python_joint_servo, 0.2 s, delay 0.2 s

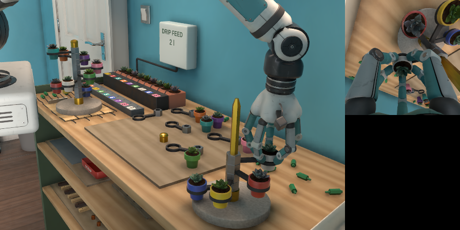R joints 18 46 85 7 50 -119, 643 -163 136, 0 10 -99, -10 99 10, 40, tips 0 -28 146, 26 -9 147, 16 23 146, -17 23 146, -27 -9 147. Torso joints 804. Camera 160 -844 504, 33 89 -33, 94 -35 0
arm.servo_j([0.315, 0.810, 1.485, 0.130, 0.880, -2.070])
arm.gripper.move(0.040)
arm.move_thumb(0.000, -0.028, 0.146)
arm.move_index(0.026, -0.009, 0.147)
arm.move_middle(0.016, 0.023, 0.146)
arm.move_ring(-0.017, 0.023, 0.146)
arm.move_little(-0.027, -0.009, 0.147)
torso.move(0.804)

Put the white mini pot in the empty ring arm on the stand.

arm.servo_j([0.315, 0.812, 1.485, 0.130, 0.878, -2.071])
arm.gripper.move(0.043)
arm.move_thumb(0.000, -0.030, 0.147)
arm.move_index(0.027, -0.009, 0.146)
arm.move_ring(-0.018, 0.024, 0.146)
arm.move_little(-0.029, -0.009, 0.147)
